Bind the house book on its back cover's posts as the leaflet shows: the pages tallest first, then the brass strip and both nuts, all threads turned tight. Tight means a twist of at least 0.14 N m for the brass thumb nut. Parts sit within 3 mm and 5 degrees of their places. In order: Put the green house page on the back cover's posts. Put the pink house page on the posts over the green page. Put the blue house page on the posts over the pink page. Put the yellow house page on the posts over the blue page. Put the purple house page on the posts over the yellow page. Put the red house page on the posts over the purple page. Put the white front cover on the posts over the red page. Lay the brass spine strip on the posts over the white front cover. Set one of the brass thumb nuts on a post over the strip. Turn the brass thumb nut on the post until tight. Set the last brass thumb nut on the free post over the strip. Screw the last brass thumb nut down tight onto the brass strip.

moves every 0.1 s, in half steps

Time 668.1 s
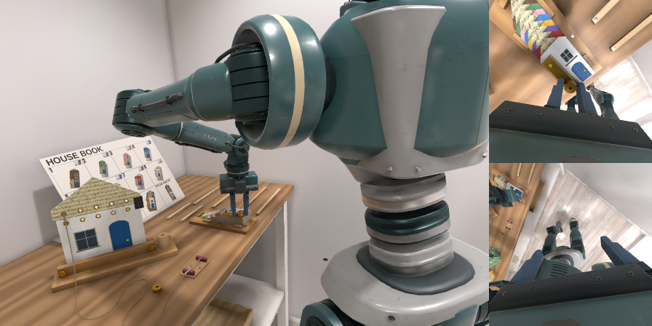C516 R572493431499600500594500534110e647442425 L491600446500600500598500517026e443514398

hold
L500498500
L500490500
L498478497
L490474487500494500500
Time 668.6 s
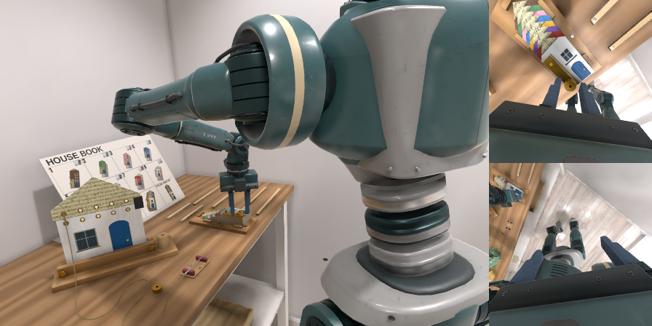C516 R573493431499600500594501534110e647442425 L491598446500600500599500517034e443513398

L482476474500488500500
L468490454500480500500
L455502436500474500500
L446510423500468500500e460490421
L443510417500466500500
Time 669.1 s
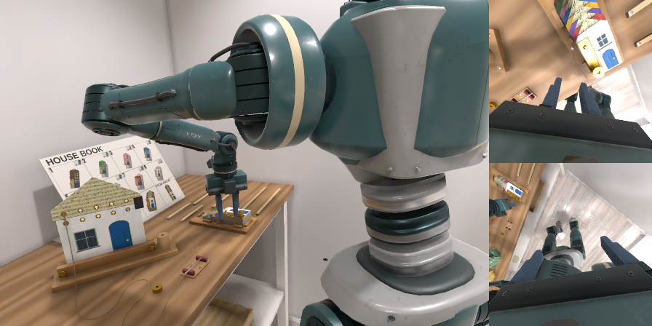C516 R572493431499600500594501534110e648442425 L481596432500600501593500536034e434510383

L444510419500466500500
L443512417498464501500
L441512417498464501500
L441510417499466498500
L443512417499466498500
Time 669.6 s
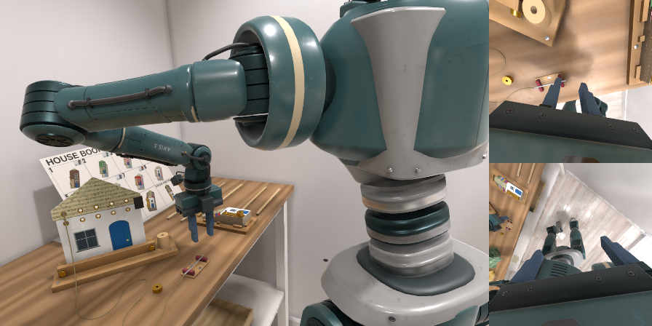C516 R572493431499600500594501534110e648442425 L466599410500600500576500564034e428509356

L444512419500464500500
L443510417500464500500
L444510419500466500500
L449510426500470500500
L455510436498474501500
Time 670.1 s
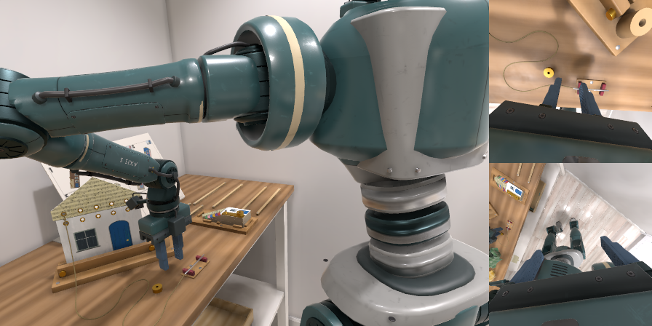C516 R573493431499600500594501534110e647442425 L451601388500600501552499585034e432506328

L468506454498480501500
L480504470500488500500
L490502487500494500500
hold
hold
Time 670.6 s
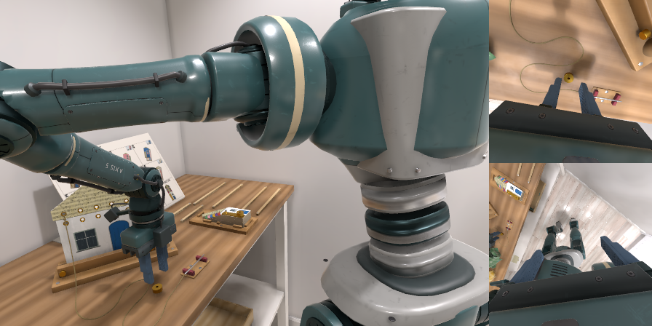C516 R573493431499600500594501534110e647442425 L446602381500600500543500590034e434504321

hold
hold
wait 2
L499508498
L498518497
L497532495
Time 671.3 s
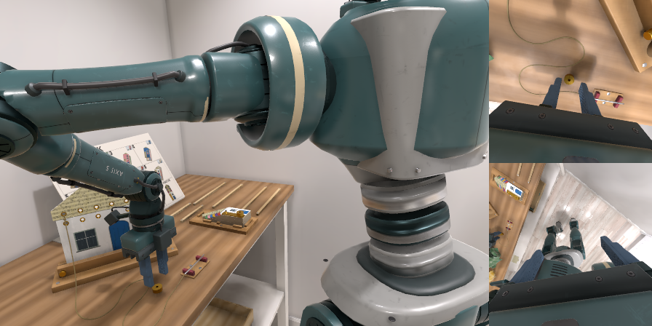C516 R573493431499600500594500534110e647442425 L446605380500600500543500590034e434505322

L498540497
L499536498
L500522500
L499510498
hold
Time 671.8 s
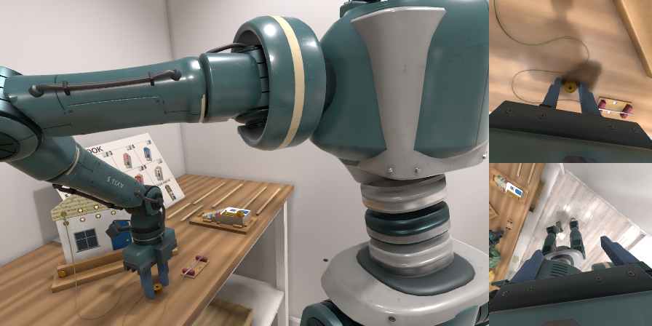C516 R573493431499600500594500534110e647442425 L445611380500600500543500590034e432506327

L500500500
L501500502499500498479
hold
L500500500
hold
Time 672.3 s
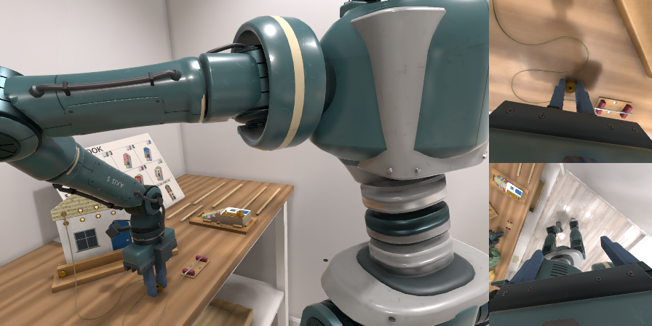C516 R573493431499600500594500534110e647442425 L445611380500600500543500590020e432506327

hold
hold
hold
L500500500500500500490
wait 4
L500488500
L500470500
L500446500500498500500
L502430503500492500500
